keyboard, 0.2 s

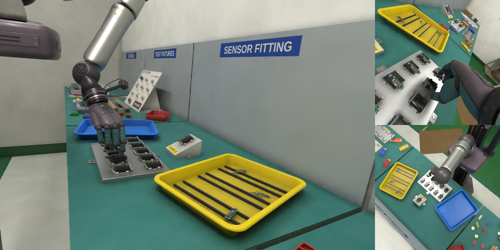R -189 239 645, 9 99 7, 67 0 -74, 27, tips 15 18 124, 15 76 125, 6 43 74, -10 40 67, -21 39 60. Base. Camera 1096, 2 23 97, 100 -7 0

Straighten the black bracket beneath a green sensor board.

> d1 f11 w1
